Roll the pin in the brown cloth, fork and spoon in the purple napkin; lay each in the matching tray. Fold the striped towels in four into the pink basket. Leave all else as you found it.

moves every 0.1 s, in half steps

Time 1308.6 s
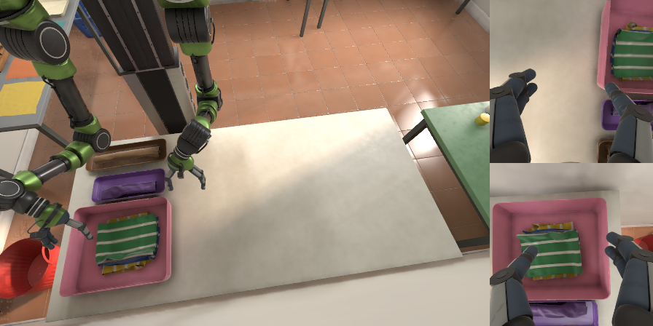C564 R349705278509586450402499481107t500437646i512562647m488561647e344698376 L443708328502590456401497489109t500563646i512438647m488438647e458702429

R501492506496500501500t500491500i500509500m500509500 L515494507t500508499i500491499m500491499
R500494508496500501500t500496500i500504500m500505500 L515494507496500499500i500495500m500495500
R500494508496500499500t500492500i500508500m500509500 L515494507t500508500i500492500m500492500
R500494508496500499500t500496500i500504500m500504500 L513494507498500498500t500503500i500497500m500497500
R501494506496500499500t500494500i500506500m500505500 L511496506498500498500t500505500i500495500m500495500
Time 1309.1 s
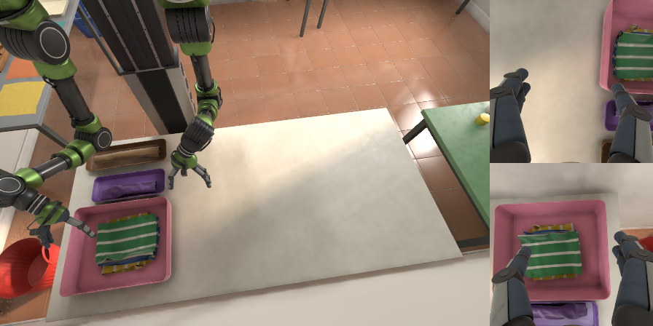C564 R349704279509585448402499481126t500428646i512571647m488572647e344699378 L446707329503589454401497489126t500572645i512429647m488429646e458702430

R501494504 L509496506
Rm500502500 L506498503498500500500
hold
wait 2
R500494502 L500494502
R500484502e500484500 L500484502e500486498
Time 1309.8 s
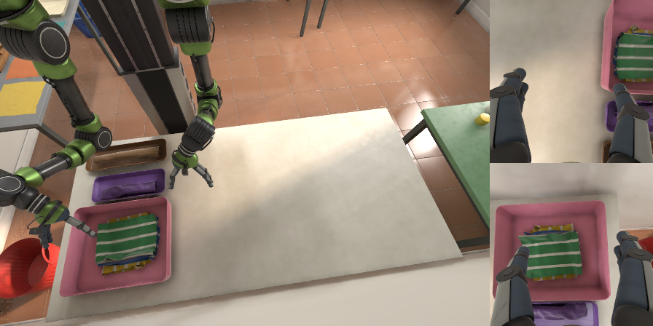C564 R349704279509585447402499481126t500425646i512574647m488574647e344699378 L447706329503588453401497489126t500575645i512426647m488426646e458702431

R500466502e500468500 L502466502e500468500
R502448502e500452500 L502448502e500452498
R501434504e499444496 L501436504e501446492
R501434504e499444496 L499434504e501446492
R500440502e498446498 L500440502e501446496
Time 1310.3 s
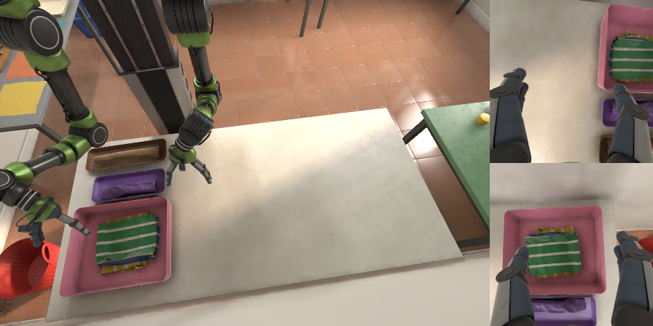C564 R349695279509585447402499481126t500425646i512574647m488574647e344690378 L447697329503588453401497489126t500575645i512426647m488426646e458693430

R500446502e500446500 L500446502e500446498
R500444502e500446498 L502446502e500446498
R502446502e500446500 L502446502e500446498
R502448502e500446500 L502448502e500446500
R502458502e501448506 L500458502e499446506
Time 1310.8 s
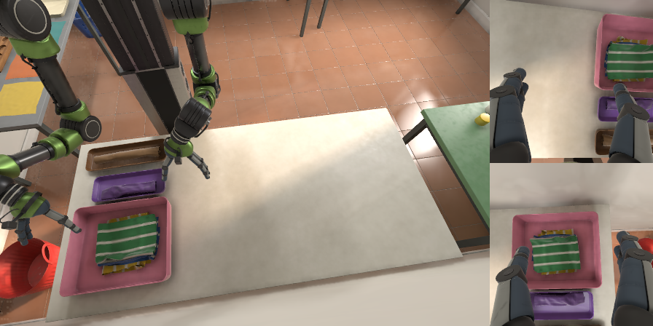C564 R349682279509585447402499481126t500425646i512574647m488574647e344679378 L447684329503588453401497489126t500575645i512426647m488426646e458682430

R500472502e501464506 L500474502e499460508
hold
hold
hold
hold
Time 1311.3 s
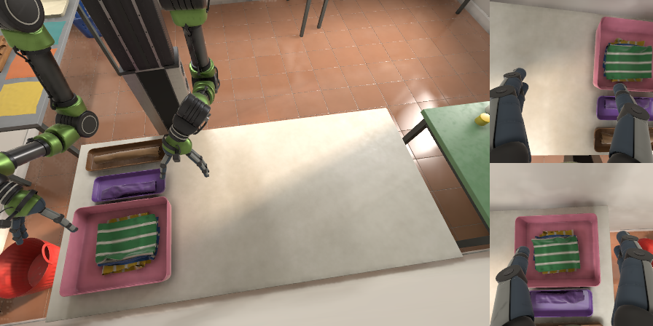C564 R349679279509585447402499481126t500425646i512574647m488574647e344674378 L447681329503588453401497489126t500575645i512426647m488426646e458677431

hold
hold
hold
hold
hold
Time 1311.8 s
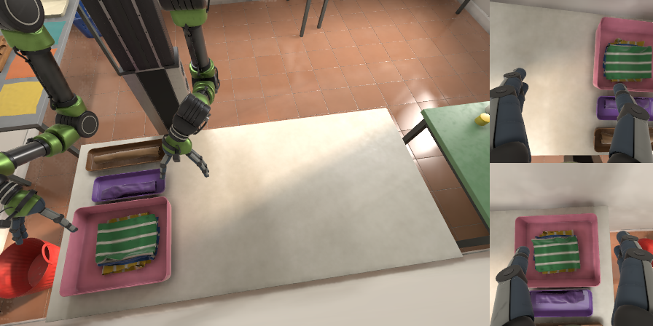C564 R349679279509585447402499481126t500425646i512574647m488574647e344674378 L447681329503588453401497489126t500575645i512426647m488426646e458677431

hold
hold
hold
hold
hold
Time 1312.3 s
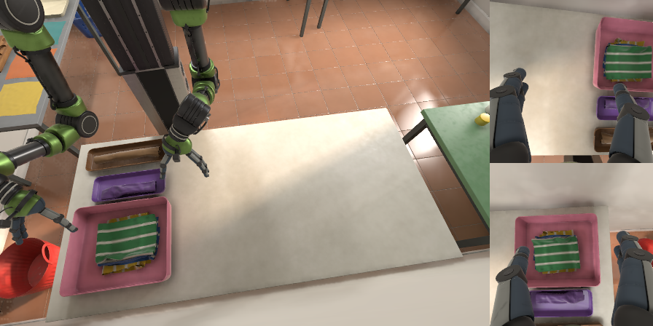C564 R349679279509585447402499481126t500425646i512574647m488574647e344674378 L447681329503588453401497489126t500575645i512426647m488426646e458677431

done
